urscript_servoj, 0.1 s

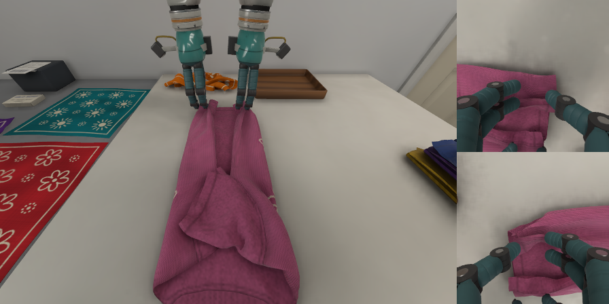R joints 93 14 -101 33 -63 71 32, 582 -36 845, -5 8 -100, -100 -1 5, 28, tips 0 -23 145, 12 22 147, -12 22 146. L joints 96 20 -112 41 -54 65 31, 587 71 845, -2 -6 -100, 100 -1 -2, 29, tips 0 23 146, 12 -22 147, -12 -23 147. Torso joints 488. Base. Head 0 45. Camera 189 0 1048, 71 0 -71, 0 -100 0
servoj([1.6264, 0.2523, -1.7681, 0.5785, -1.0942, 1.2424, 0.5544]) # right
rq_move(199) # right
set_thumb([0.000, -0.023, 0.145]) # right
set_index([0.012, 0.022, 0.147]) # right
set_middle([-0.012, 0.022, 0.146]) # right
servoj([1.6833, 0.3439, -1.9550, 0.7102, -0.9448, 1.1391, 0.5363]) # left
rq_move(197) # left
set_thumb([0.000, 0.023, 0.146]) # left
set_index([0.012, -0.022, 0.147]) # left
set_middle([-0.012, -0.023, 0.147]) # left
set_torso([0.488])
set_base([0.000, 0.000, 0.0000])
set_head([0.0016, 0.7868])

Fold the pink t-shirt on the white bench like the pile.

servoj([1.6219, 0.2448, -1.7679, 0.5663, -1.0942, 1.2430, 0.5495]) # right
set_index([0.012, 0.021, 0.146]) # right
set_middle([-0.012, 0.021, 0.146]) # right
servoj([1.6792, 0.3400, -1.9554, 0.7041, -0.9453, 1.1379, 0.5343]) # left
set_thumb([0.000, 0.023, 0.145]) # left
set_index([0.012, -0.021, 0.146]) # left
set_head([0.0016, 0.7851])
